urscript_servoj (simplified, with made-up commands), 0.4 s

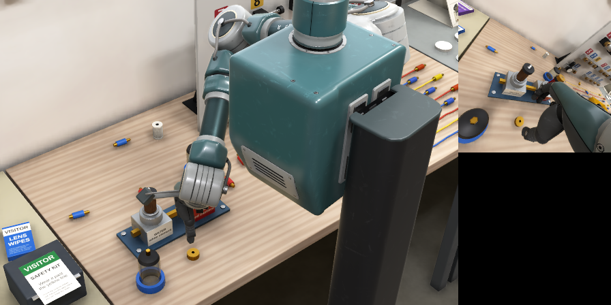R joints 70 5 -128 114 -142 101 -21, 321 24 93, 0 0 -100, 84 -54 0, 61, tips 15 8 124, 24 84 125, 7 85 125, -10 40 64, -21 39 58. Torso joints 858. Base. Camera -480 708 1136, 55 -55 -63, -71 -71 1
servoj([1.2147, 0.0856, -2.2295, 1.9946, -2.4704, 1.7577, -0.3675])
rq_move(92)
set_thumb([0.015, 0.008, 0.124])
set_index([0.024, 0.084, 0.125])
set_middle([0.007, 0.085, 0.125])
set_ring([-0.010, 0.040, 0.064])
set_little([-0.021, 0.039, 0.058])
set_torso([0.858])
set_base([0.000, 0.000, 0.0000])

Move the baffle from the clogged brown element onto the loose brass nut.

servoj([1.4205, 0.1433, -2.0746, 2.0528, -2.3029, 1.7517, -0.5390])
set_thumb([0.015, 0.009, 0.124])
set_index([0.024, 0.085, 0.125])
set_middle([0.007, 0.084, 0.125])
set_ring([-0.010, 0.040, 0.066])
set_little([-0.021, 0.039, 0.059])
set_base([0.000, 0.000, -0.0006])
